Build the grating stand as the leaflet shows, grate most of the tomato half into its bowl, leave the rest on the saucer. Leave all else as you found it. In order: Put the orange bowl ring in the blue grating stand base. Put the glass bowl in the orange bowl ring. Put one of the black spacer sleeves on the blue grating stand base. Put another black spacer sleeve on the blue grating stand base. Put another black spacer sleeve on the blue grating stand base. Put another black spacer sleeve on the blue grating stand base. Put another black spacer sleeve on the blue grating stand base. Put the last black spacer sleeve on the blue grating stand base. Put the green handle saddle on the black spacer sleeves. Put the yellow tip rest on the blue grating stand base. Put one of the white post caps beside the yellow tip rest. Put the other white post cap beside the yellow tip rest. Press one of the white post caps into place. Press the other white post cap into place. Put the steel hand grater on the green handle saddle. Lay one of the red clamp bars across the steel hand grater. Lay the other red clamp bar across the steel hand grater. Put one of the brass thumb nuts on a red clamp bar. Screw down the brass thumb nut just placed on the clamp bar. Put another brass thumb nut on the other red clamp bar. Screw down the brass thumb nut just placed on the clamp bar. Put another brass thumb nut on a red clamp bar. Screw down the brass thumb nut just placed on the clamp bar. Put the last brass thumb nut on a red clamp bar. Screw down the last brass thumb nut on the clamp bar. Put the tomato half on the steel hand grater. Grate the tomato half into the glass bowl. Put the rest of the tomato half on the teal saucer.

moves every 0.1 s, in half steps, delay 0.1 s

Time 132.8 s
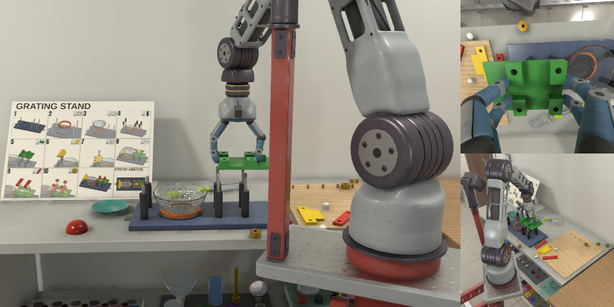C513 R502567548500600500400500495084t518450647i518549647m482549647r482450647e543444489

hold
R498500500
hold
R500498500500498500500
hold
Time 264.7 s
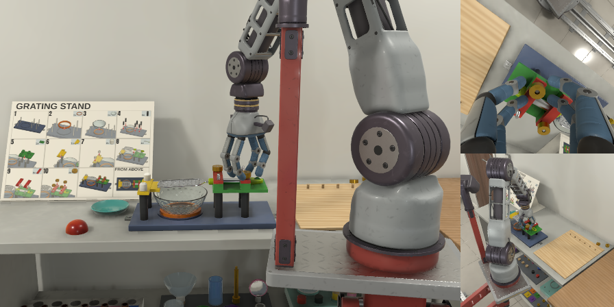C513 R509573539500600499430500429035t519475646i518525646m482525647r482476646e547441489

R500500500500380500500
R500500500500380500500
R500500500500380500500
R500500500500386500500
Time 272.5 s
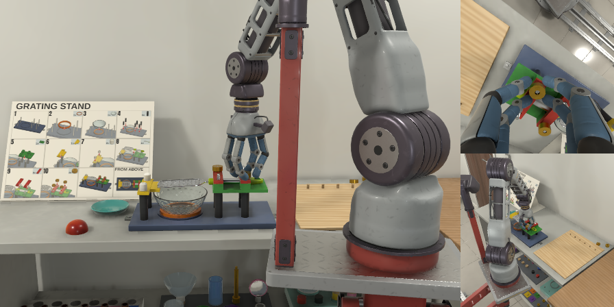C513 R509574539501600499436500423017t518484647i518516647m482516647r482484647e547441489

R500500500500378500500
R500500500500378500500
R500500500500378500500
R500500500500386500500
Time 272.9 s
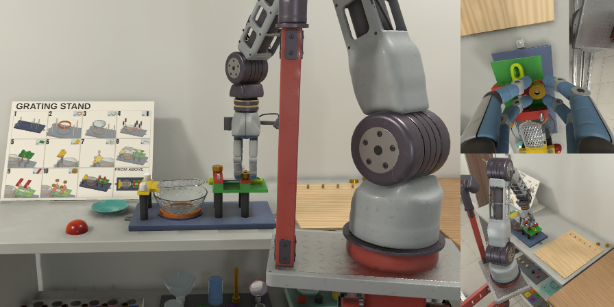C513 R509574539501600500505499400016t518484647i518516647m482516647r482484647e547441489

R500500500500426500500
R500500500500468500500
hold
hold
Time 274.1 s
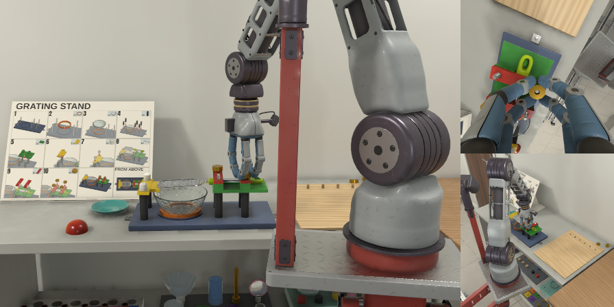C513 R509574539501600500541499409001t518492647i518509647m482510647r482491647e547441489

R500500500500616500500t500506497i500492496m500490496r500509496
R500500500500620500500t500511495i500485493m500483493r500514493
R500500500500622500500t500514494i500482491m500480491r500518491
R500500500500622500500
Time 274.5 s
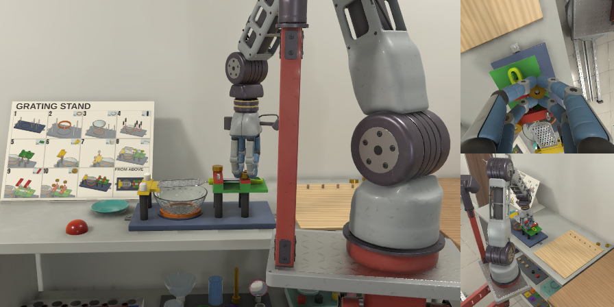C513 R509574539501600499464500407000t519494646i518506646m482506646r482495646e547442489

R500500500500622500500
R500498500500622500500
R500498500500622500500
R500498500500622500500
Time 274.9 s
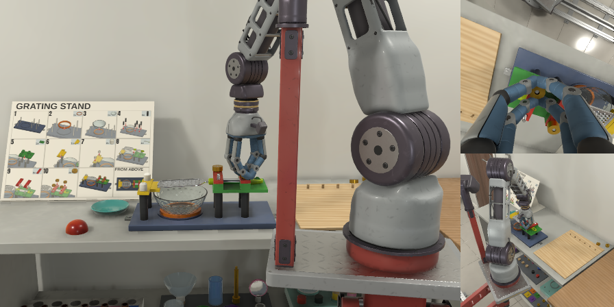C513 R509574539500600500403500475000t519496646i518503645m482504646r482498645e547442489

R500498500500622500500
R500498500500622500500
R500498500500620500500
R500498500500620500500
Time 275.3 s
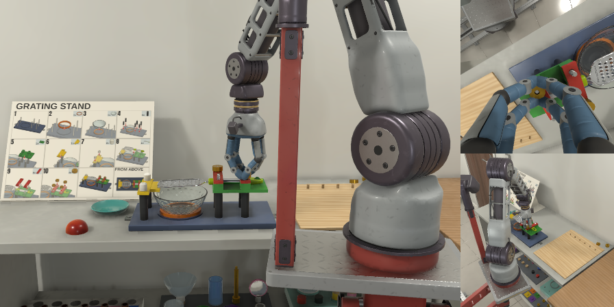C513 R509574539500600500412501547000t519496646i518503645m482504646r482498645e547442489

R500498500500622500500
R500498500500622500500
R500498500500622500500
R500498500500622500500
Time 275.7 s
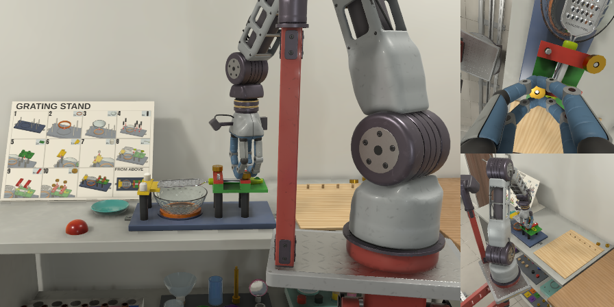C513 R509574539501600500476500597000t519496646i518503645m482504646r482498645e547442489

R500498500500622500500
R500498500500622500500
R500498500500622500500
R500498500500622500500
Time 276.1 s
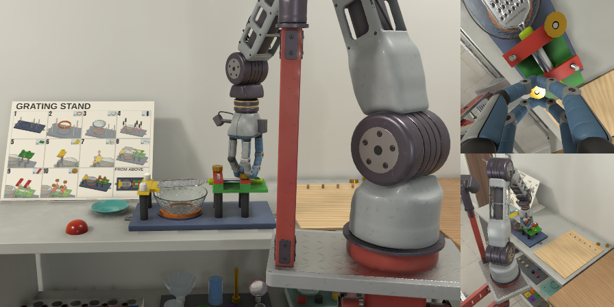C513 R509574539500600499566500575000t519496646i518503645m482504646r482498645e547442489

R500498500500622500500
R500498500500622500500
R500498500500622500500
R500498500500620500500
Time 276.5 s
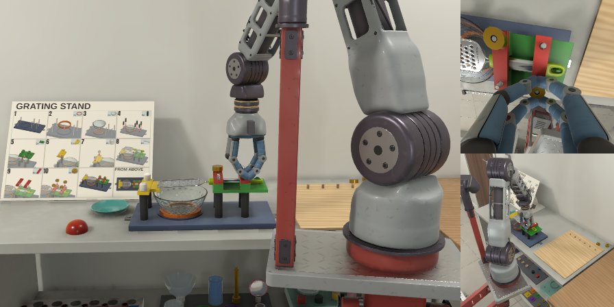C513 R509574539500600499599500511000t519496646i518503645m482504646r482498645e547442489

R500498500500620498500
R500498500500614498500
R500498500500576500500t499511494
hold
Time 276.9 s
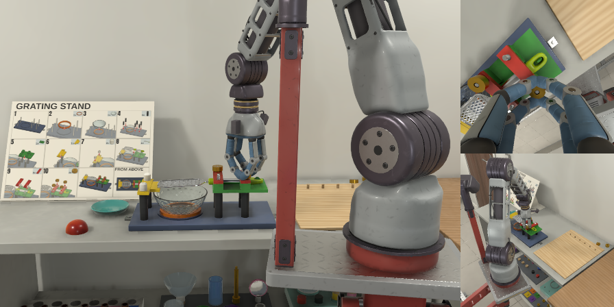C513 R509574539501600500577499437000t519496646i518503645m482504646r482498645e547442489

R500498500500506500500
Rt499509495i500488494m500486493r500511494
Rt499507497i500490496m500489495r500509496
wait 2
Rt499508496
R500496500i500490495
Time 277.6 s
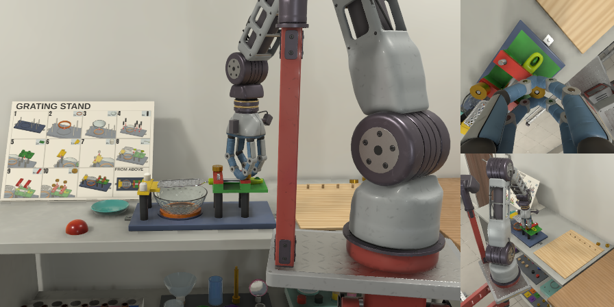C513 R509574539501600500573499432000t519496646i518503645m482504646r482498645e547442489

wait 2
R500496500500498500500
R500496500500490500500t499503498i500495497m500494497r500504498
R500498500500452500500t499495500i500505500m500504499r500494500
R500498500500410500500t499489501i500512501m500511501r500488501
R500496500500384500500t499488501i500512501m500513501r500487501
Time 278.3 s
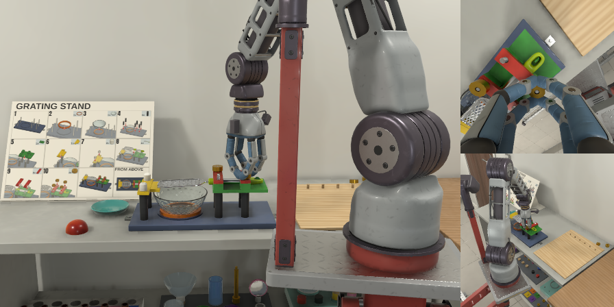C513 R509574539501600499581499442000t519495646i518504646m482504646r482496645e547442489

R500498500500378500500t499489501i500511501m500513502r500488502
R500500500500378500500t500495500i500505501r500494501
R500502500500378500500t500499500i500501500m500502500r500499500
R500500500500378500500t500502500m500499500
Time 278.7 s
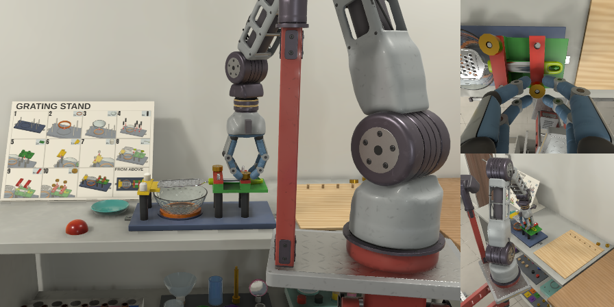C513 R509574539501600500598499520019t518482647i518517647m482518647r482483647e547441489

R500500500500378500500t500502500
R500500500500378500500m500498500
R500500500500378500500
R500500500500378500500
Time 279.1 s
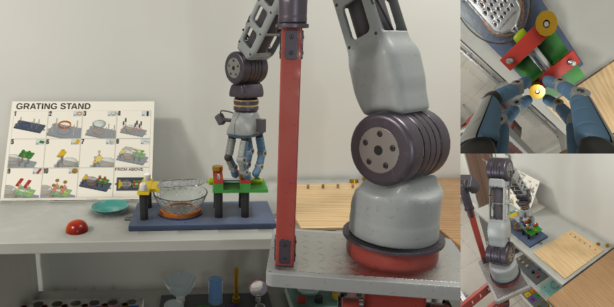C513 R509574539501600500550500587017t518484647i518516647m482517647r482483646e547441489

R500500500498378500500
R500500500498378500500
R500500500500378500500
R500500500500378500500
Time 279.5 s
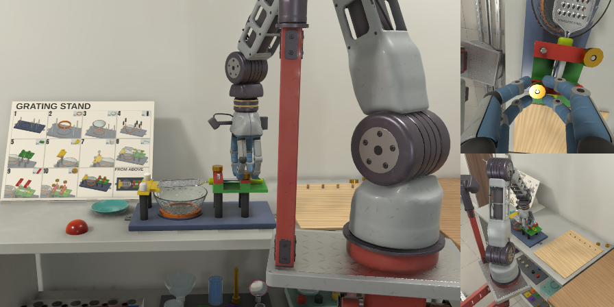C513 R509574539501600499467501595016t518484647i518516647m482516647r482483646e547441489

R500500500500378500500
R500500500500378500500
R500500500500378500500
R500500500500378500500
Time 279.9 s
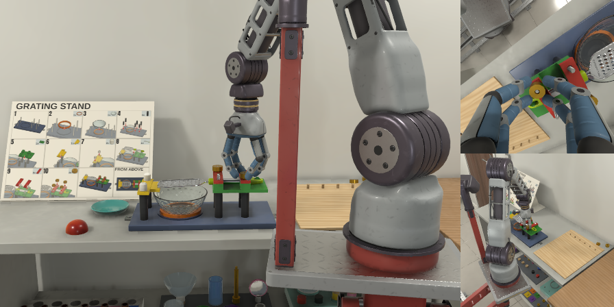C513 R509574539501600500408501538016t518484647i518516647m482516647r482483646e547441489

R500500500500380500500
R500500500500380500500
R500500500500386500500
R500500500500424500500
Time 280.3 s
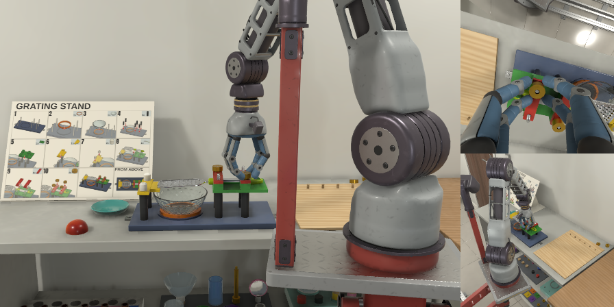C513 R509574539500600500410500456016t518484647i518516647m482516647r482483646e547441489

R500500500500468500500
hold
hold
hold
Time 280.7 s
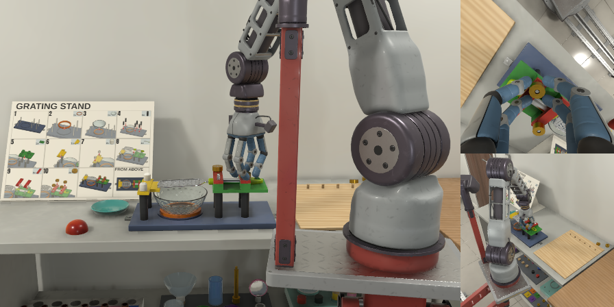C513 R509574539500600500430500429016t518484647i518516647m482516647r482483646e547441489

hold
hold
R500502500
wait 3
Rt500504500i500497500m500496500r500503500
R500500500500502500500t500505500i500495500m500495500r500505500
R500500500500504500500t500505500m500494500
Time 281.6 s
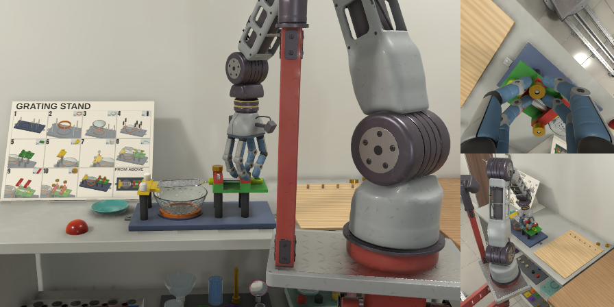C513 R509574539500600500430500429015t518485647i518516647m482515647r482484646e547441489

Rt500505500i500495500m500494500r500505500
R500500500500504500500t500505500i500495500m500494500r500505500
R500500500500510500500t500505500i500495500m500494500r500505500
R500500500500548500500t500501499i500499499m500498499r500501499
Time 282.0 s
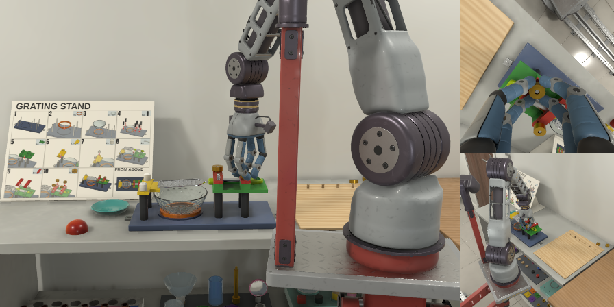C513 R509574539500600500428500431004t518491647i518511647m482509647r482489647e547441489

R500500500500590500500t500513493i500482491m500480490r500518491
R500500500500616500500t500525484i500466477m500464475r500534477
R500500500500622500500t500533477i500457466m500456463r500542467
R500498500500622500500i500461468
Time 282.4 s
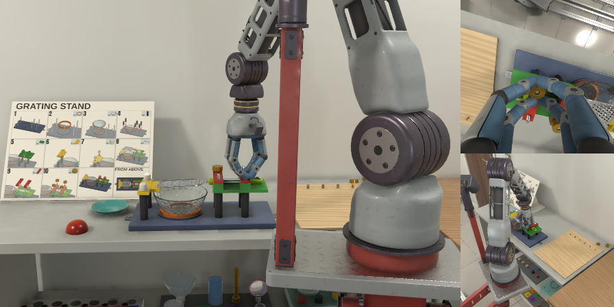C513 R509574539500600500403500475000t519494645i518505645m482505646r482495644e547442489

R500496500500622500500i500464471r500537471
R500496500500622500500m500459465
R500496500500622500500
R500496500500620500500
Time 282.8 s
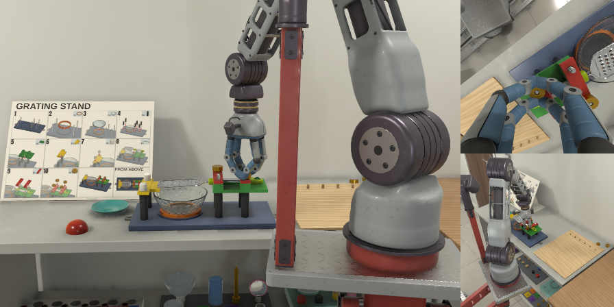C513 R509574539501600500418501557000t519496645i518502643m482504645r482497643e547442489

R500496500500620500500t499529479
R500496498500622500500t499527481i500466474m500461468r500534474
R500496498500622500500t499522487i500473482m500467477r500528482
R500496500500622500500t499523486i500472481m500467476r500528481
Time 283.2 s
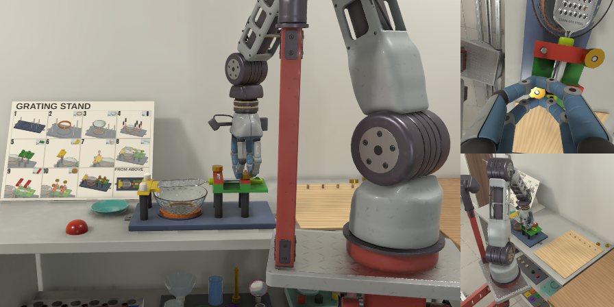C513 R509574539501600500487501599000t519496645i518502643m482504646r482498643e547442489

R500496500500622500500t499526483i500468477m500462471r500531477
R500498500500622500500i500469478m500462472r500531478
R500498500502622500500t499528482i500468477m500461470r500531477
R500498500500622500500t499531479i500465473m500457465r500534473
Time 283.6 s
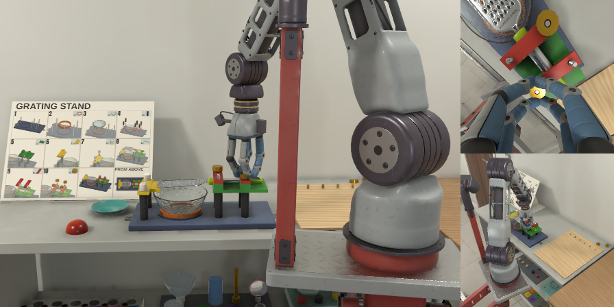C513 R509574539501600499566500576000t519494646i518502643m482506647r482498643e547442489

R500498500500622500500t499533477i500464471m500455462r500536471
R500498500500624500500
R500498500500624500500
R500500500500624500500t499534476
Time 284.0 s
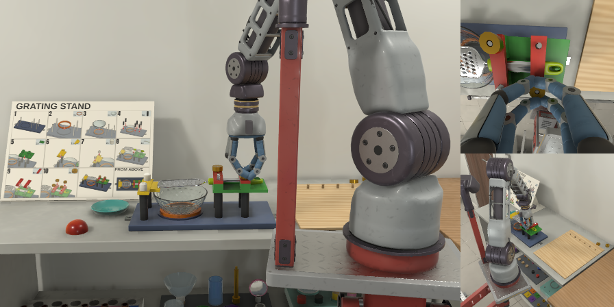C513 R509574539500600500600500502000t519492647i518500642m482508647r482501642e547441489

R500506500500616500500i500466472
R500506498500578498500m500451461r500531474
Rr500533472
R500508500500508500500
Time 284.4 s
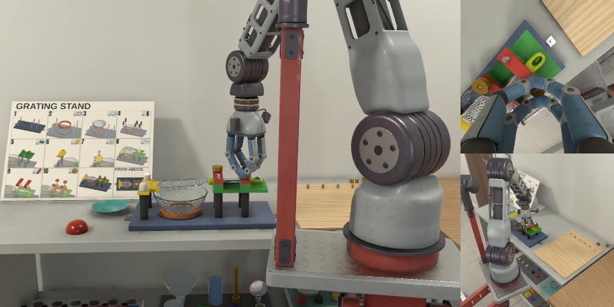C513 R509573539500600500576500434000t519494646i518499642m482508647r482502642e547441488

hold
hold
R502506500498496500500t499530480i500470476m500457467r500529476
R502506500498492500500t499516490i500486491m500474484r500513491
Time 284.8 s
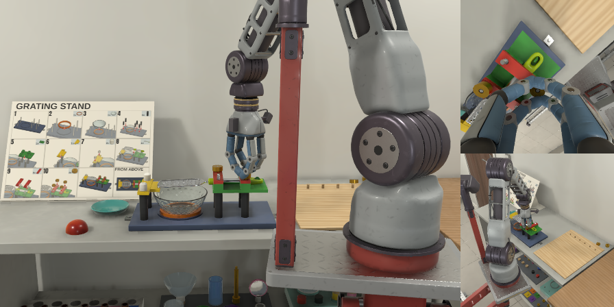C513 R508573539500600500573500432000t519493646i518499642m482509647r482502642e547441488

R500506498500492500500t499498498i500508502m500498496r500491502
R500506498500492500500t500492500i500517505m500508499r500483505
hold
Ri500518506r500484505
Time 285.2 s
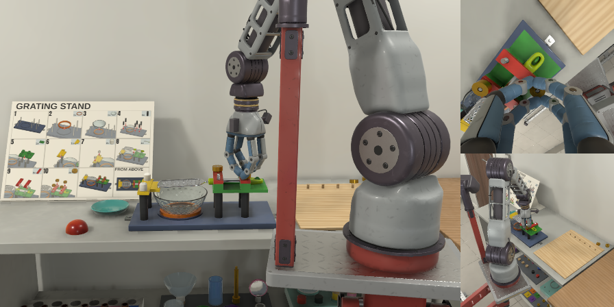C513 R508573539500600500576500435000t518488646i518501641m482511646r482498642e547441489

Ri500519507r500486504
Ri500518506r500495501
Ri500507502r500499500
Ri500498499r500502499
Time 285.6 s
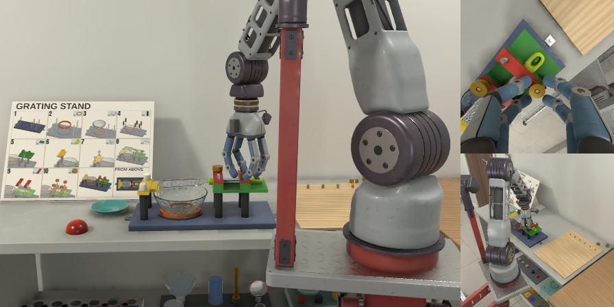C513 R508574539500600500576499436019t519484646i518520648m482516646r482481647e547441489

R502498502500498500500i500495499
R504480504500496500500
R510462510500488500500r500501500
R535464532500462500500
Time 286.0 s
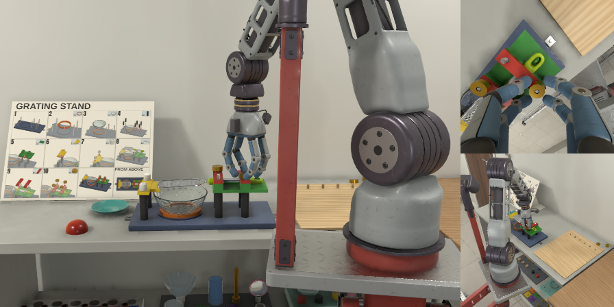C513 R509571540500600500578500437017t519484647i518517647m482517646r482483646e549440487

R564482555498432500500
R581500572496414502500
R584508578496406502500
R586514580496404500500
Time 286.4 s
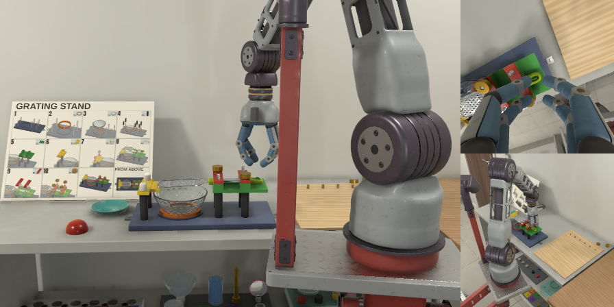C513 R519568549500600498596500471017t519484647i518517647m482517646r482484646e553441490

R586512578496404498500
R586514578496404498500
R586514578498402498500
R586514580498402498500
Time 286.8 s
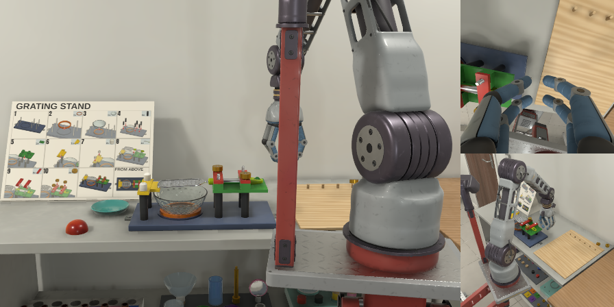C513 R539571567502600494590500544017t519484647i518517647m482517646r482484646e558446504

R586512578498404496500
R586512578498404496500
R587512576498404496500
R586514578500404494500
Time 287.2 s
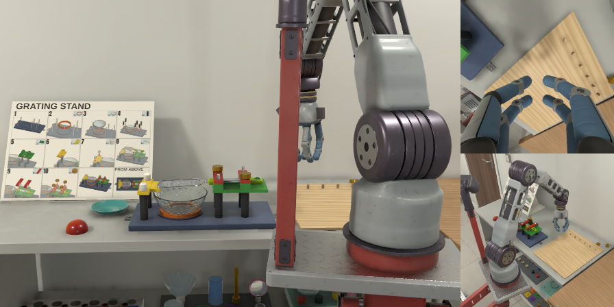C513 R555573580507600495550501587017t519484647i518517647m482517646r482484646e562450512

R584514578500404494500
R584512578502402494500
R586512578502402496500
R589512576502404496500
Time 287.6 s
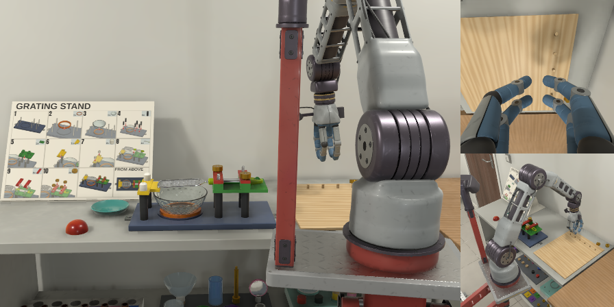C513 R572576596511599501485501599017t519484647i518517647m482517646r482484646e568455522

R589514576502404496500
R587512576504404496500
R586512578506404496500
R587514576506404496500
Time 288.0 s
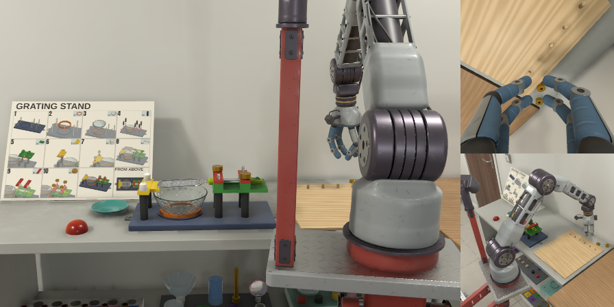C513 R592578614508599510422500562017t519484647i518517647m482517646r482484646e580464531

R585520574504406498500
R573540563504420498500
R558560551504438498500
R533564530504462498500
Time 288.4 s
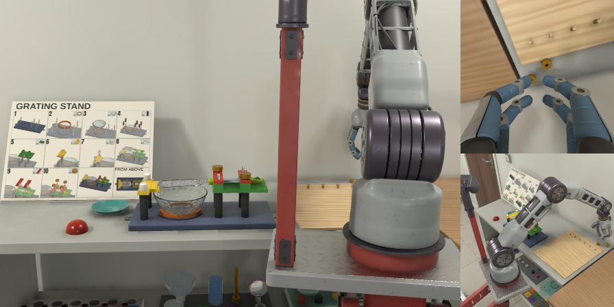C513 R606583627502599515401500513017t519484647i518517647m482517646r482484646e588473538

R513552513502482500500
R502532502
R502518500
hold
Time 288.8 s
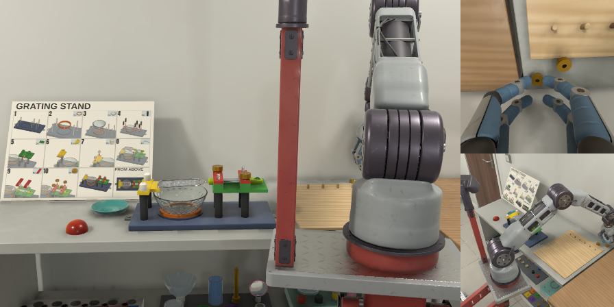C513 R610593631499599516400500495017t519484647i518517647m482517646r482484646e592481543

hold
hold
R498516502
R496532502
